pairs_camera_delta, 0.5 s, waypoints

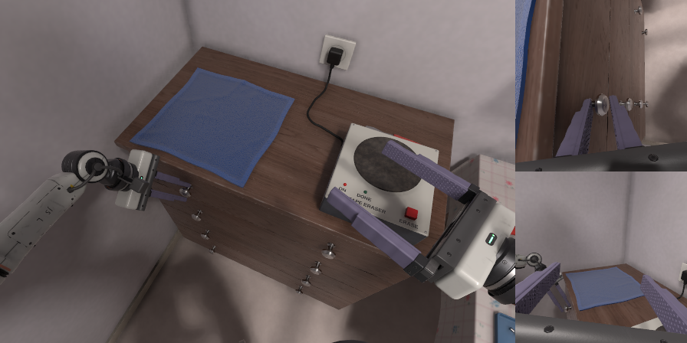R 156 2 396, -67 -59 45, 74 -49 46, 128. L -201 53 746, 49 24 84, -22 96 -15, 27. Camera 718, 1 -54 -84

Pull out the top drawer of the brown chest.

R: position x=+0 y=+0 z=+0 | L: position x=+0 y=+1 z=+1 rotation rx=-0.4 ry=+0.3 rz=-0.2 grip=-27
